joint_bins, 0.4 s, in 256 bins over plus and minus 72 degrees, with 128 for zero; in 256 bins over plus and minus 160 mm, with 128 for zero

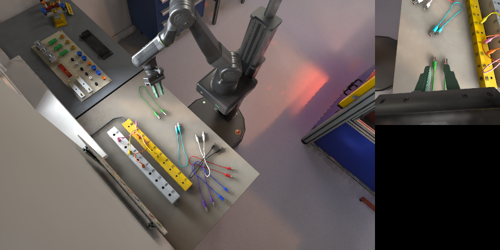R joints 44 44 93 40 68 15, 391 -209 134, 22 61 -76, 95 3 30, 26. Torso joints 507. Base. Camera 808 355 1302, -31 -25 -92, -71 71 5

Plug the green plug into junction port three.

126 149 114 125 134 155 61 128 128 128 128
